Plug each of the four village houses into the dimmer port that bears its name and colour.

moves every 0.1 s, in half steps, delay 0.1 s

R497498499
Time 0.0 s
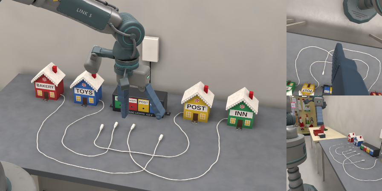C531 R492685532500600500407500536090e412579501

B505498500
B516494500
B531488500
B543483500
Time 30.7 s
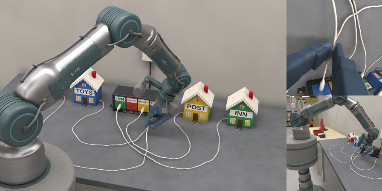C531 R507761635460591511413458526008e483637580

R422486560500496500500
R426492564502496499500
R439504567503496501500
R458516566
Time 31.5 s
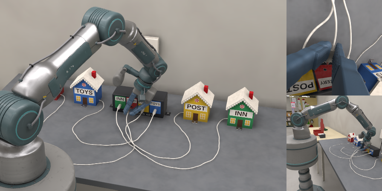C531 R488764660459591509412458523008e471643595

hold
hold
R497498499
hold
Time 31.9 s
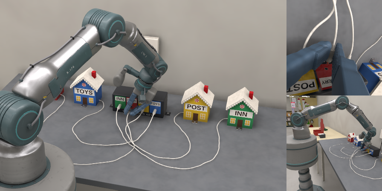C531 R488764660459591510412458523008e471644595

hold
R497498499
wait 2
R498496507
R499496515
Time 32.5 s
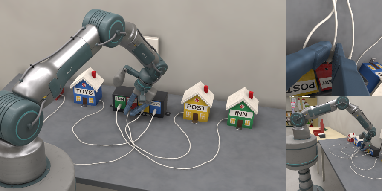C531 R488765661459591510412458523008e471645595

R500496517
R501498516
R503498514
R503498514
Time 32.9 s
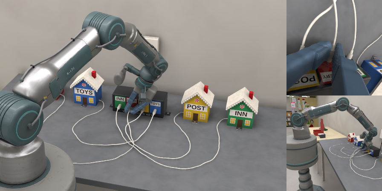C531 R489764664459591509412458523008e471647597

hold
R499498511
hold
hold
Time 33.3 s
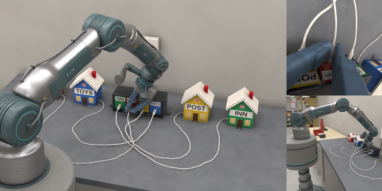C531 R489764665459591509412458523007e471649597

R501498516
R504498524
hold
hold
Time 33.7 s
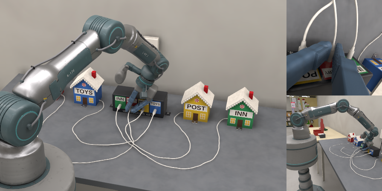C531 R489764666458590508412457523007e471651598

R500500506
R497500499
R497498497
hold
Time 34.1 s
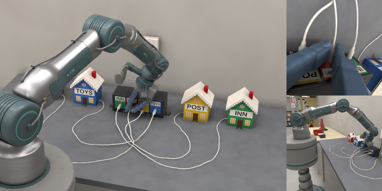C531 R489764666459591509412458523007e471650598

hold
R497498497502500499510
R497498497502500499508
hold
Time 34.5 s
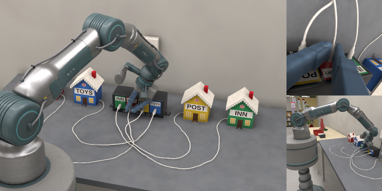C531 R489764666459591510412458522007e471649597

hold
R499496498
R502482495
R506464492
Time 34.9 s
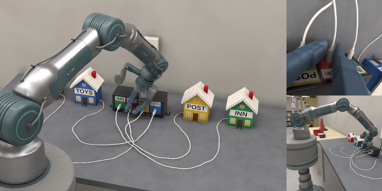C531 R489764666459591510412458522015e471648597

R508452480
R509454470
R506468475
hold
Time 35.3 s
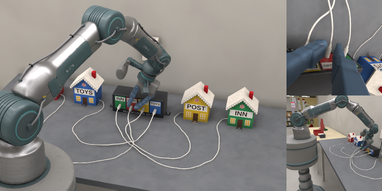C531 R491756661459591511412458523015e471641594

hold
hold
R502484482503502497540
R508468463509504490540
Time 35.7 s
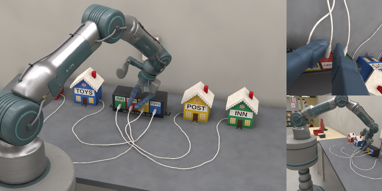C531 R492755661459591510412458522015e471640593

R518450443516508486540
R521440429517510483540
R523436425519510482535
R520440430517508483500
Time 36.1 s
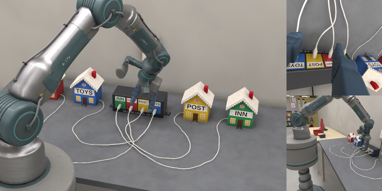C531 R496745648470592523410464523067e469623583

R517454446512506487500
R511468463509504490500
R503484481
hold
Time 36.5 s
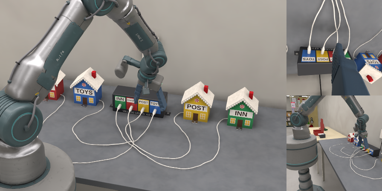C531 R499737638479592533407471524090e466608570

R497498499
hold
hold
hold
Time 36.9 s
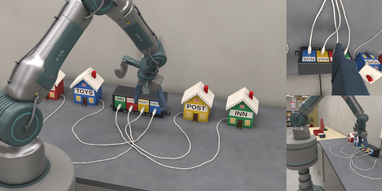C531 R499737638479592532407471524090e466608570

hold
R497496499
hold
hold
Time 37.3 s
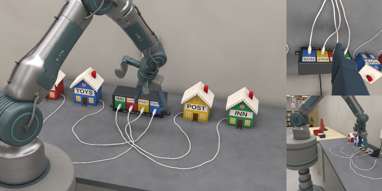C531 R499737638479592532407471524090e466608570

hold
hold
hold
hold
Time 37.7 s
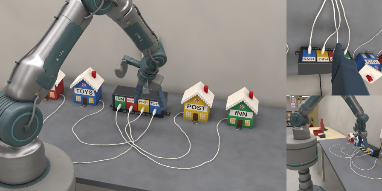C531 R499737638479592532407471524090e466608570

done
